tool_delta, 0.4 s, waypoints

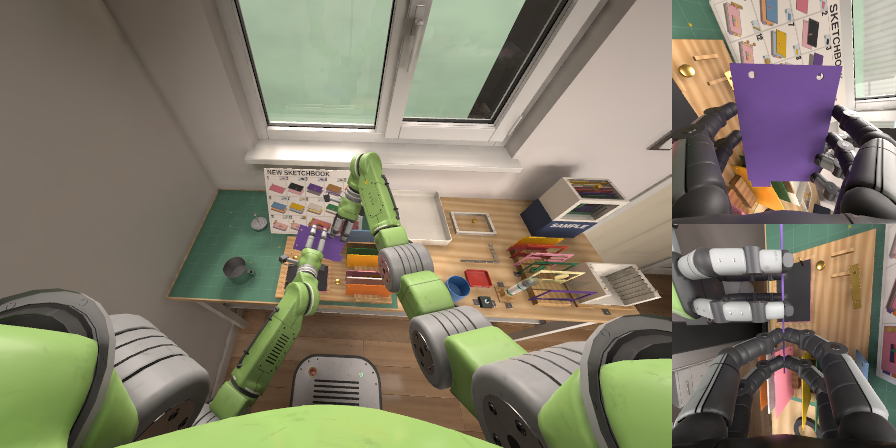R 5 651 410, -33 86 -39, 4 42 91, 0, tips 18 -6 145, 18 5 146, -18 5 146, -18 -6 145. L -75 677 396, 5 44 90, 33 -86 40, 103, tips 18 60 147, 18 -59 147, -18 -59 147, -18 60 147. Base. Head 2 55. Camera 885, 0 82 58, 100 0 0

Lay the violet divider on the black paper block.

R500500500500500500503t500495500i500504500m500504500r500497500 L500500500500500500484t500496501i500507501m500507501r500491501 B500500500
